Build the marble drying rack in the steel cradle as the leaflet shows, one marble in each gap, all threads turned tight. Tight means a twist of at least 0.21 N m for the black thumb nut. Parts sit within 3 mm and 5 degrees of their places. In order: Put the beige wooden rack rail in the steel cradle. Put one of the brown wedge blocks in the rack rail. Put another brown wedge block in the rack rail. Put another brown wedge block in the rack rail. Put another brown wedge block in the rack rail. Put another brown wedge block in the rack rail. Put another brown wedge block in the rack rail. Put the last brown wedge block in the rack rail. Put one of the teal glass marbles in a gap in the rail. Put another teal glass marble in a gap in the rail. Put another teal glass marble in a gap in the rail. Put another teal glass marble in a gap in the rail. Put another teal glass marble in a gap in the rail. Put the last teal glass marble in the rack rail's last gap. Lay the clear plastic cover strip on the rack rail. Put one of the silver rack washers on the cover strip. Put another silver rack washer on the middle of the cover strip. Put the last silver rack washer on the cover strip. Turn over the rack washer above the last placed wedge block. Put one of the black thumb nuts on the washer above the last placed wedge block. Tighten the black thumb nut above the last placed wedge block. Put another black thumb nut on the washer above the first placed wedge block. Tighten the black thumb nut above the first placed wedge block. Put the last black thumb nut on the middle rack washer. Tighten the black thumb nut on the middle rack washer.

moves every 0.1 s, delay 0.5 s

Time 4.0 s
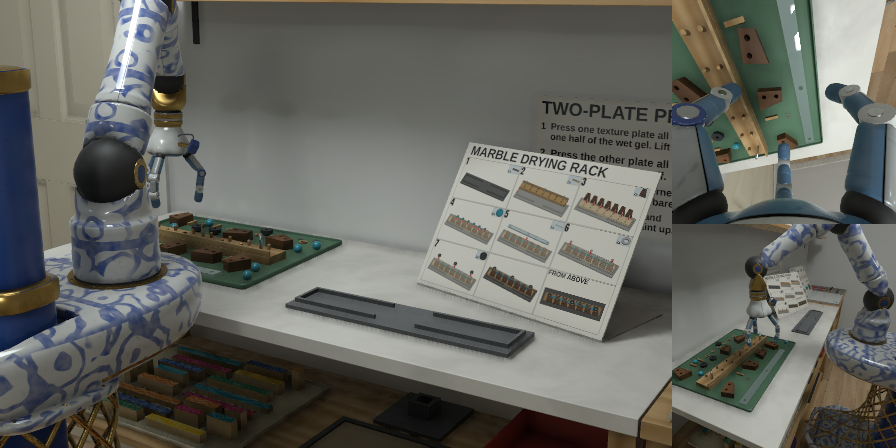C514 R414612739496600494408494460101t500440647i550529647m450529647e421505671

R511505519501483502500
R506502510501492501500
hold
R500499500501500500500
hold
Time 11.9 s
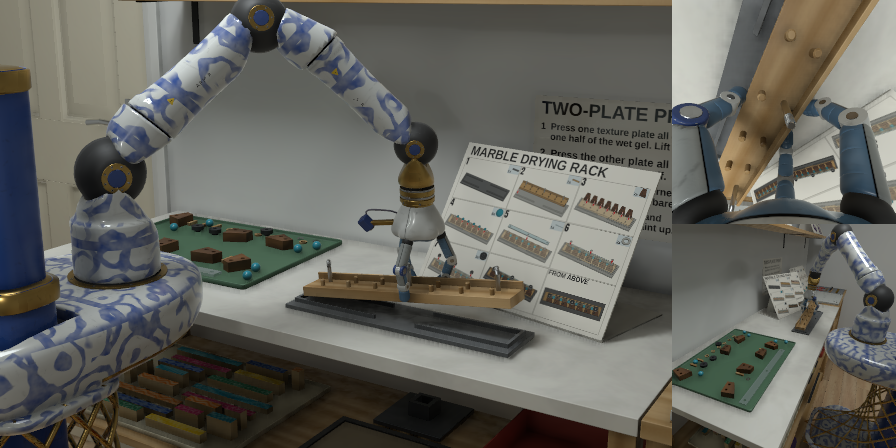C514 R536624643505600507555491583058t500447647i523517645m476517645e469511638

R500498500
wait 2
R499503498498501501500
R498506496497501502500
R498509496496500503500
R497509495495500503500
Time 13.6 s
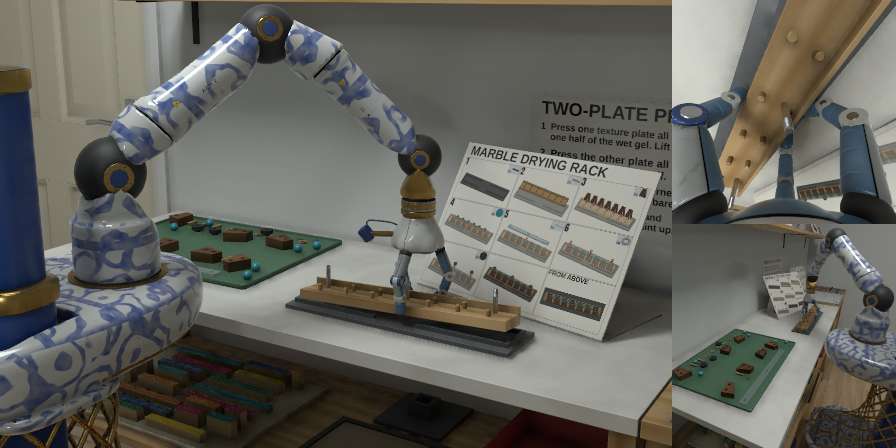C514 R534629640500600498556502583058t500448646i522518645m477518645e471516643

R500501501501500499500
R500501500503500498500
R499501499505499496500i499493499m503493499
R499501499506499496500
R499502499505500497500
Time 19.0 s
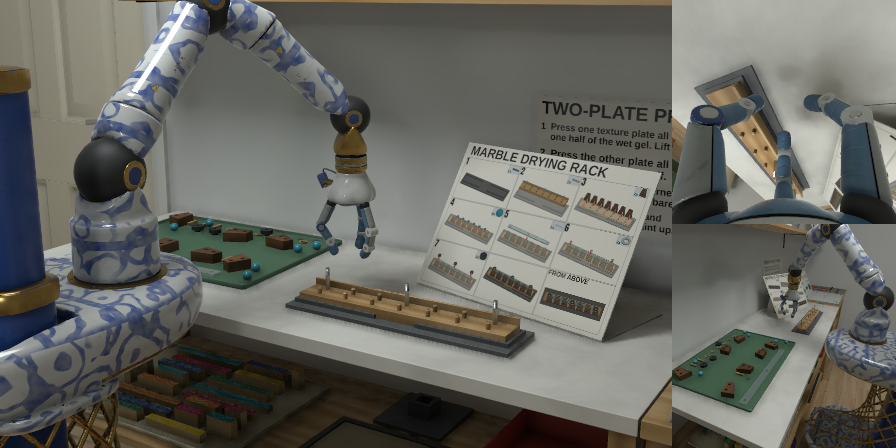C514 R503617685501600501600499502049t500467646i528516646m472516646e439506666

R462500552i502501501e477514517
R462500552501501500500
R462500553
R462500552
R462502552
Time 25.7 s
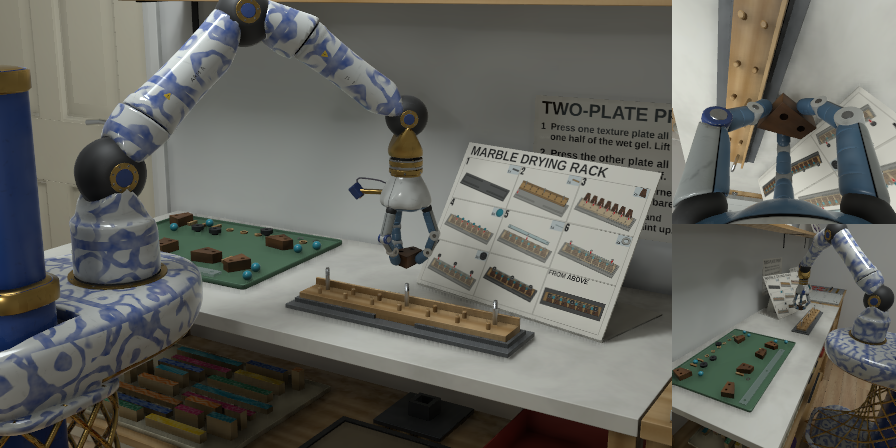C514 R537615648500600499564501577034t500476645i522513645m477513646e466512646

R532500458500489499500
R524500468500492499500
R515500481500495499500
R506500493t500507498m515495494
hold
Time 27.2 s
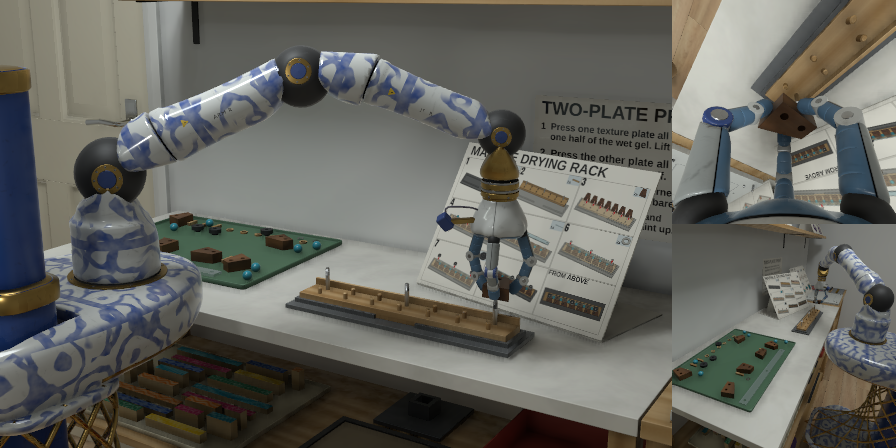C514 R564615612501600499535501594034t500477646i522513646m478513646e486531623

R500504500
R500504500
R500503500
hold
hold
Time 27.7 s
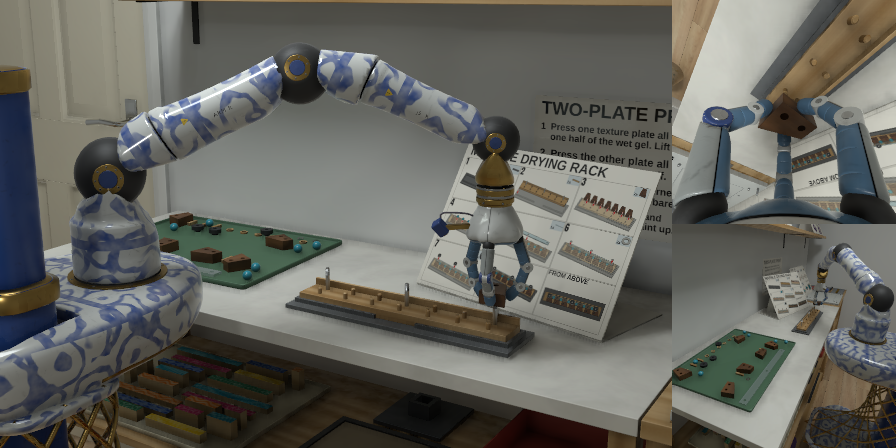C514 R563618612502600497539502592034t500477646i522513646m478513646e485530624

hold
R500509500
R500518500
R500518500
R500513500
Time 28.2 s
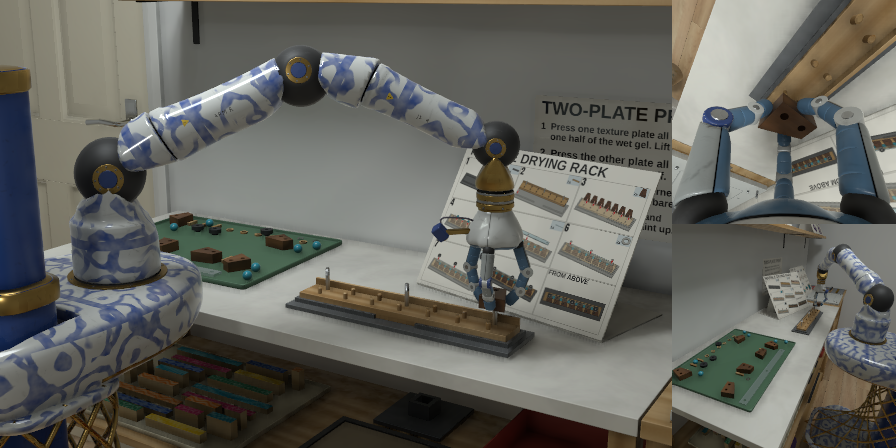C514 R563620612502600497539502592034t500477646i522513646m478513646e486531624

R500511500
R500509500
R499505500
hold
R500500500
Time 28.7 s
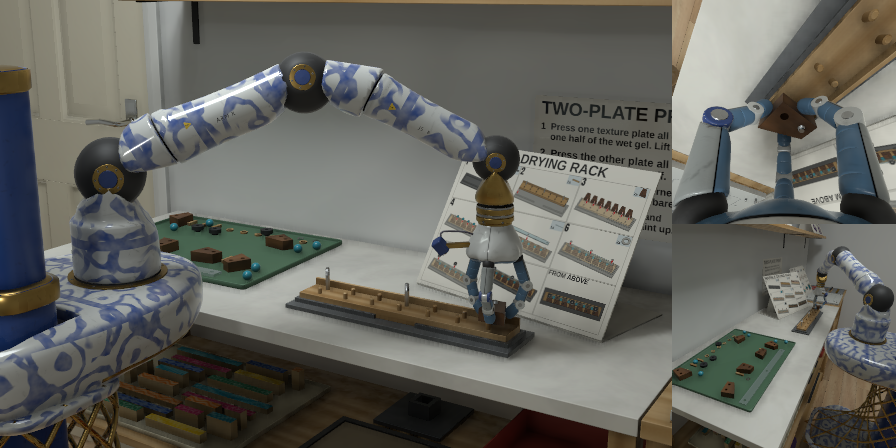C514 R563627612502600497539502592034t500477646i522513646m478513646e487534624

hold
Rt500505498i489496496m512495495
R500500500t500502500i496499499m504498499
R500501500t500499500i501500500m499500500
Rt500499500i501501500m499501500
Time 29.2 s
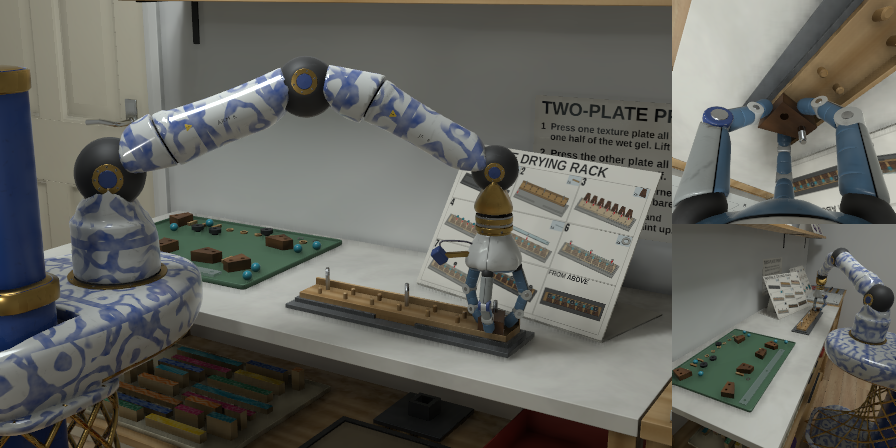C514 R563629612502600497539502592034t500477646i522513646m478513646e488535624

Rt500498500i501501500m499501500
Rt500498500i502501500m498501500
Rt500496500i503502500m497502500
Ri504503500
Rm499501500
hold
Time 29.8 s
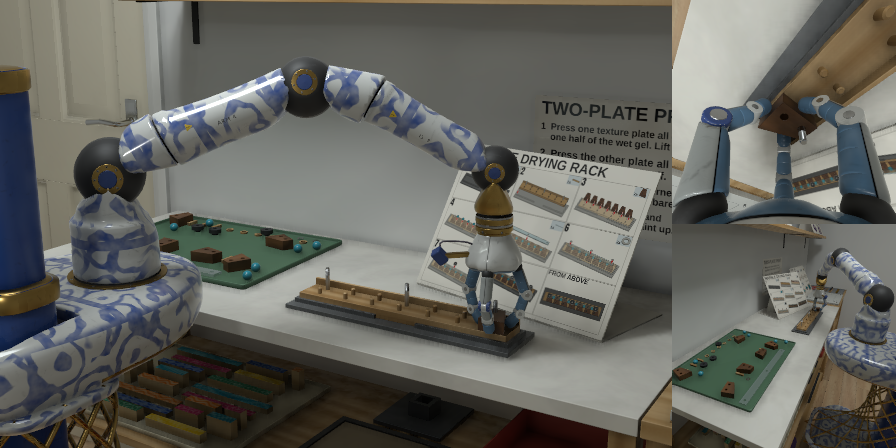C514 R563630612502600497539502592038t500475646i524514646m476514646e488536624

Ri502502500
R500499500
R500497500
R500487500t500499500i500499500
R498477502t500498500i499499500m499500500
R487470510500502500500t500498500
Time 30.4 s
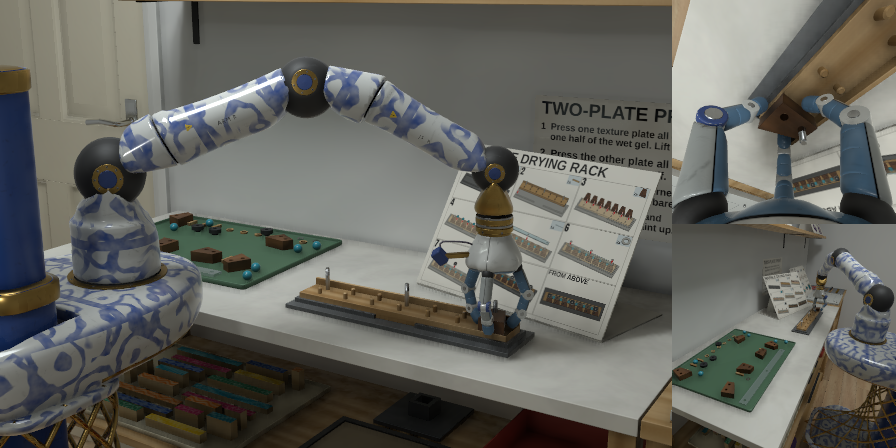C514 R563630612502600497539502592046t500471646i528516646m473516646e488536624

R474471521500505501500t500498500e478465519
R461480532500507501500e471461527
R452493539500509501500i500500501
R448499542500510501500
R447500542500510501500
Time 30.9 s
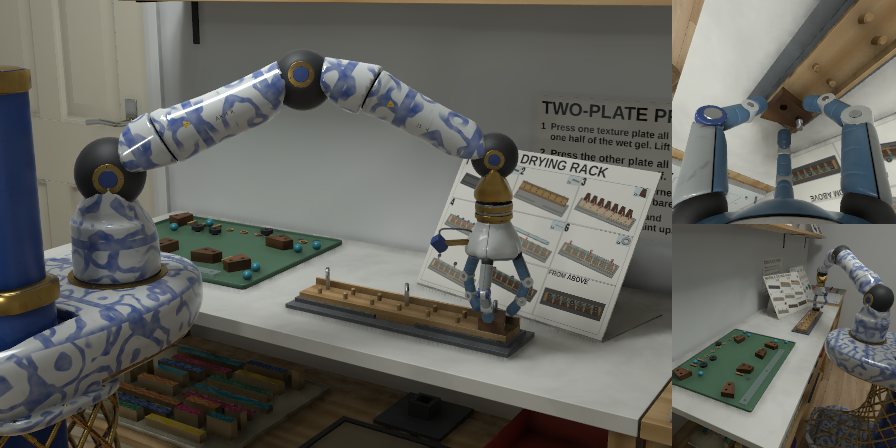C514 R561621614502600497540502592047t500469646i528516646m473516646e485529625

R447499542500509501500
R447499542500509501500
R447500542500510501500
R448500542500510501500
R448500542501509501500e465487517
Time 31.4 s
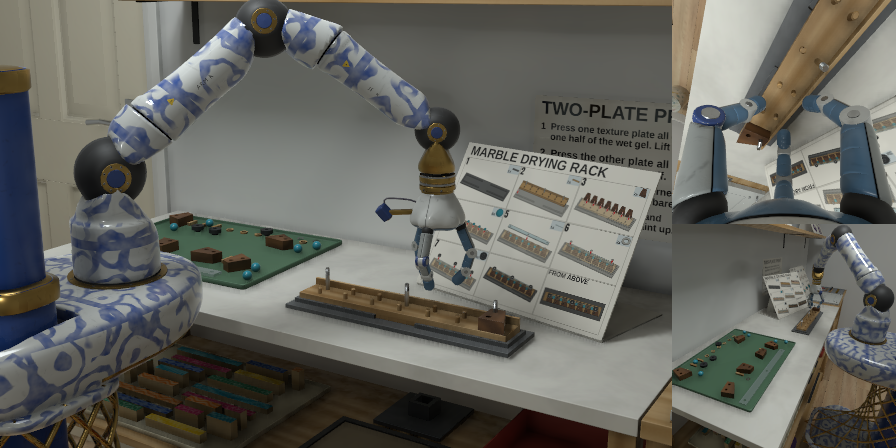C514 R534616636502600497556501583048t500468646i528516647m472516646e467510639

R448500542501509501500e465489515
R448500541500509501500
R448500541500510501500
R448500541500510501500
R449500541500509501500
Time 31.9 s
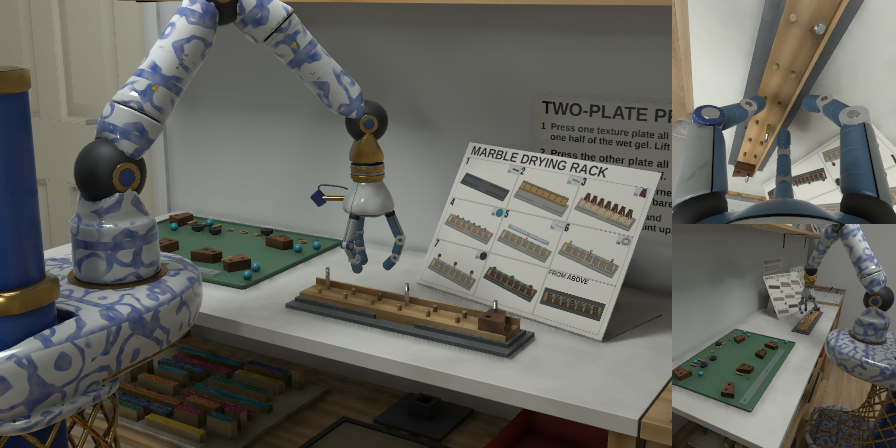C514 R506616658502600498569500572048t500468646i528516647m472516646e447499648

R449500540500509501500
R449500541501509501500
R448500541501510501500
R449500541501510501500
R449500541500509501500e471504513
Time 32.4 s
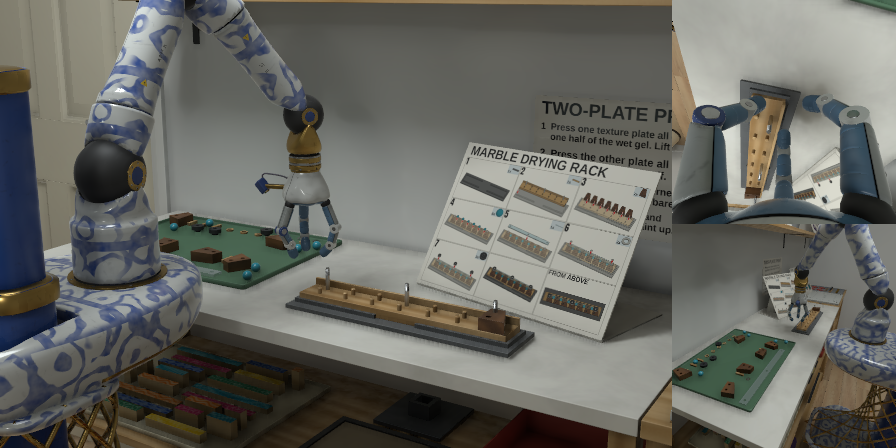C514 R480616679502600498580500560048t500468646i528516647m472516646e429495654

R449500541500509501500e470506514
R449500541501510500500
R449500541501510500500
R449500541501509501500
R449500541501509501500
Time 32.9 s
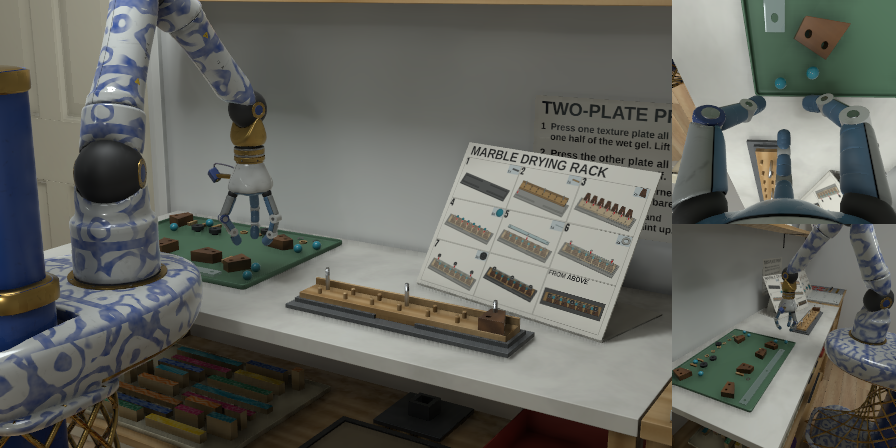C514 R452616701501600498589500545048t500468646i528516647m472516646e414496660

R449500541501509500500
R449500542501510500500
R450500542501510501500
R450501541501509501500
R450504541501509501500e475530518
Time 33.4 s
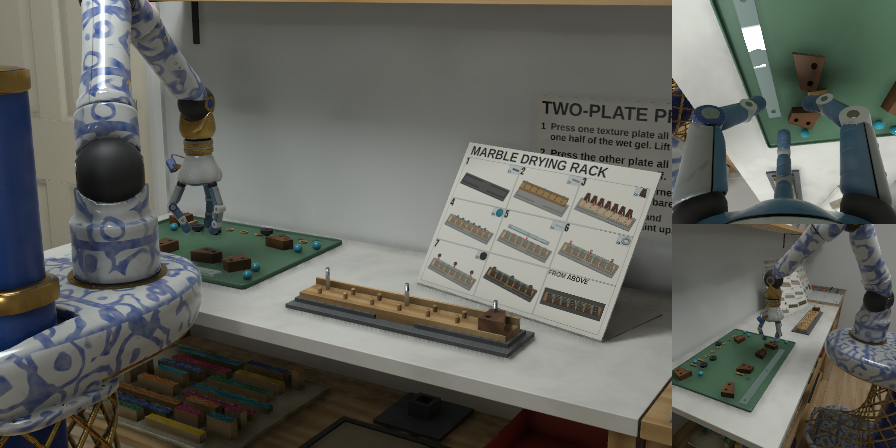C514 R424616723501600499596500528048t500468646i528516647m472516646e399501667

R451508541501510500500
R454515539501509500500
R458521536501508501500
R468521529501506501500
R479517520502504501500
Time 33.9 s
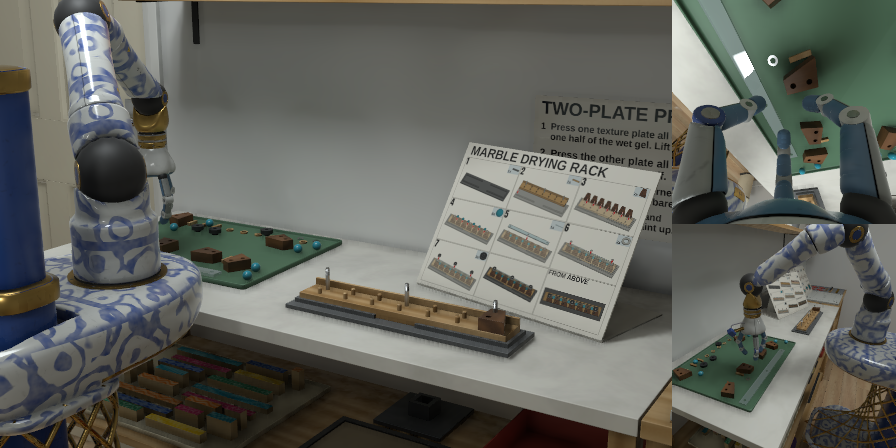C514 R396617746501600499599500510048t500468646i528516647m472516646e384515676

R490510510502502501500
R499503503501501501500
hold
hold
R501507502
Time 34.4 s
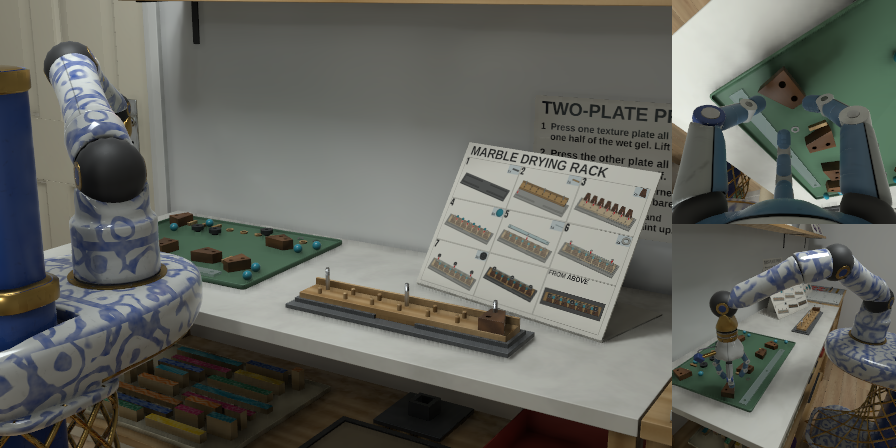C514 R375626762501600499600499498048t500468646i528516647m472516646e377535687

R501515502
R500517501
R500515500
R500508500
hold
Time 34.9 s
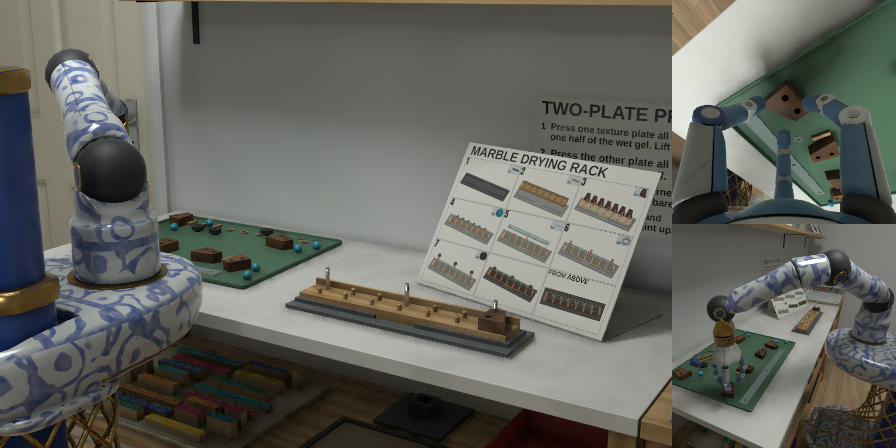C514 R375628763500600500600500497048t500468646i528516647m472516646e378537687

hold
R501500500t500502500i497498500m502499500
Rt500507500i492496500m507496500
Rt500511500i489494500m510494500
Rt500511500i490494500m510494500
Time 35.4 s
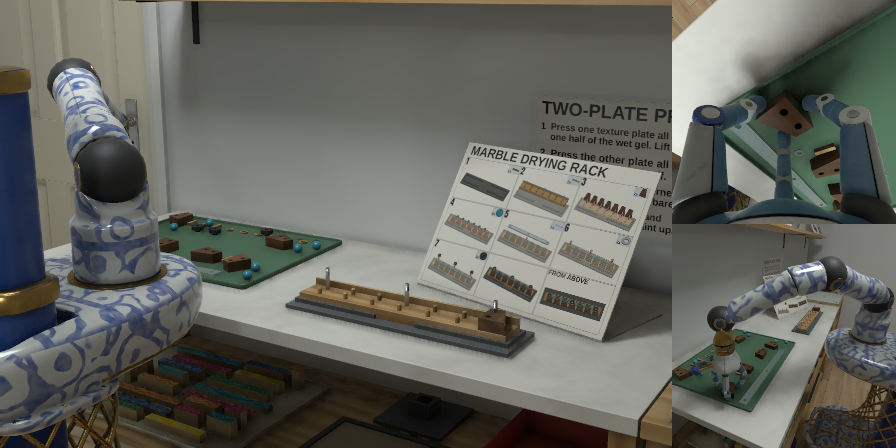C514 R375634764500600500600500497048t500468646i528516647m472516646e378540689

Rt500500499i497498498m503499498
Rt500503497i492495495m508496495
R500499500t500505496i490494493m510496494
R500489500i490496496m509496496
R501476499t500505498
R506463495500499500500
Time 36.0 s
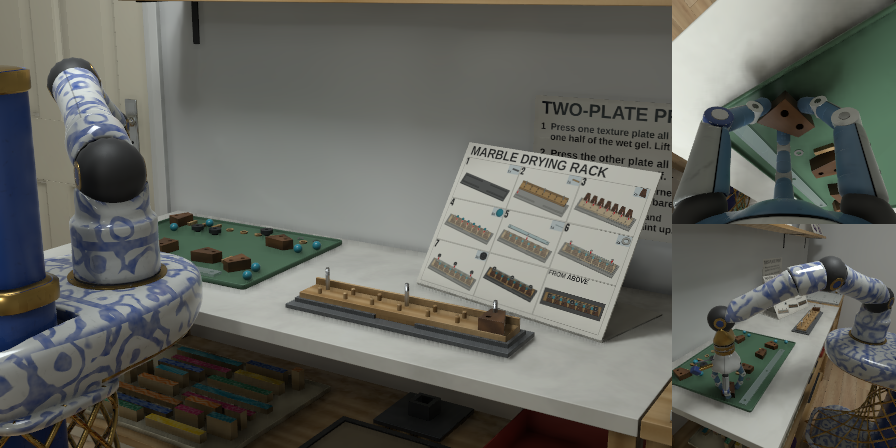C514 R375634764500600500600500497036t500474647i523513648m477513648e378540689

R513455489500497500500
R527464477500494500500i489496496m509496497
R540478466499491500500t500506498i488496495m511495496e509459478
R547490461499490499500t500507497i487495494m512495495e513462478
R549497460499489499500t500508497i486494494m513494494e518467480
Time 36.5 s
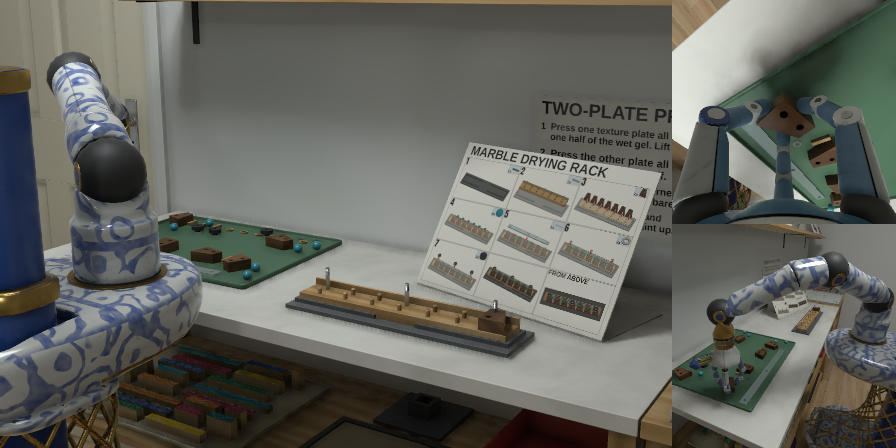C514 R377623762500600500600500498036t500474645i523512646m477512646e378534686

R550499459499489500500
R549499459499489500500t500507498i486495495
R549499459499489499500
R550500459499489499500m513495495
R551500459499489499500
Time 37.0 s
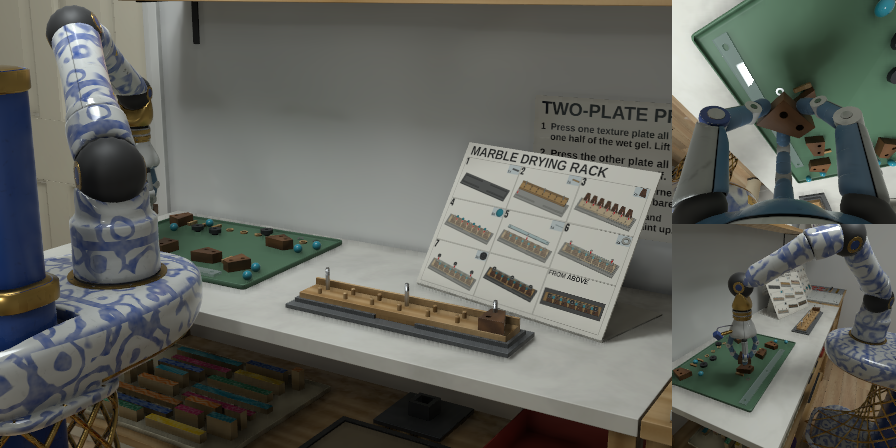C514 R397615746500600501599500513035t500475645i522512646m477512646e385513675

R551500459499489499500
R550500460499489500500
R550499460499489500500
R550499460499489499500
R550500459499489499500e523493489
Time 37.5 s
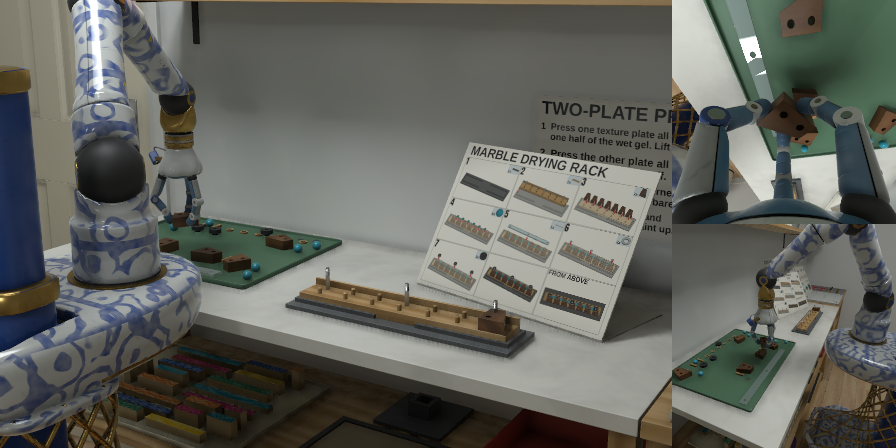C514 R424614724500600500594500533035t500475645i522512646m477512646e399500666

R549500460500489500500e523495490
R549500460500489500500
R550500460499489499500
R550500460499489499500
R550499460499489500500
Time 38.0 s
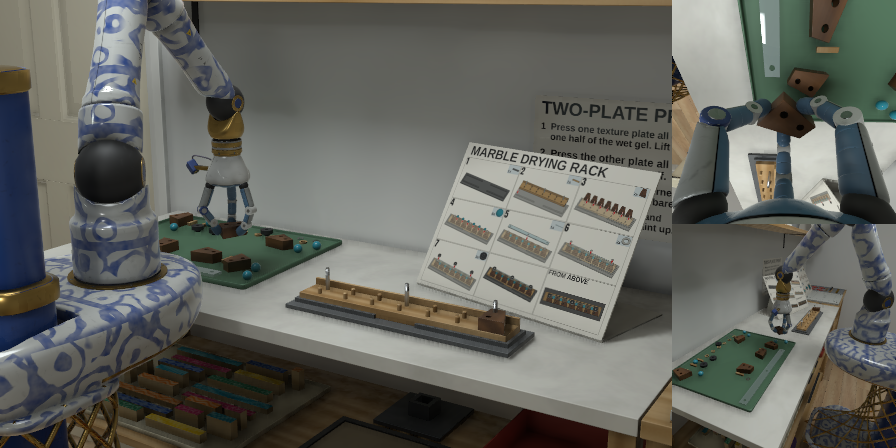C514 R454614700500600500584500554035t500475645i522512646m478512646e414494658

R550499460499489500500i485496494
R549500461500489499500
R549500460500490499500
R549500460500490499500
R549500460499489499500
